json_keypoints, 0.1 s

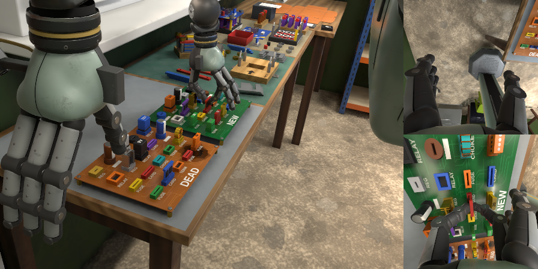R 464 -355 36, -13 1 -99, -99 2 13, 0, tips 0 -8 143, 23 78 145, 0 8 146, -23 78 145. L 399 269 216, 0 0 -100, 0 -100 0, 126, tips 0 76 145, 23 -74 147, 0 -74 147, -23 -74 147. Base. Camera 179 535 471, 27 -82 -51, -93 -36 8
{"right": {"points": [479.9, -355.4, 155.4, 474.3, -354.9, 35.1, 454.5, -354.5, 37.7], "thumb": [0.0, -7.9, 143.2], "index": [23.0, 78.0, 145.3], "middle": [0.0, 7.8, 145.8], "ring": [-23.0, 77.7, 144.9]}, "left": {"points": [399.2, 268.6, 336.3, 398.9, 195.6, 216.2, 398.8, 341.7, 216.3], "thumb": [0.0, 75.7, 144.9], "index": [23.0, -74.0, 146.6], "middle": [0.0, -74.0, 146.6], "ring": [-23.0, -74.0, 146.6]}, "base": [0.0, 0.0, 0.000]}

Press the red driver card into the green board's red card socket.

{"right": {"points": [479.8, -355.2, 154.6, 474.3, -354.7, 34.3, 454.5, -354.3, 36.9], "thumb": [0.0, -9.0, 143.2], "index": [23.0, 78.5, 144.5], "middle": [0.0, 9.1, 145.9], "ring": [-23.0, 77.8, 144.9]}, "left": {"points": [399.3, 268.9, 335.9, 399.1, 195.8, 215.9, 399.0, 341.9, 216.0]}}
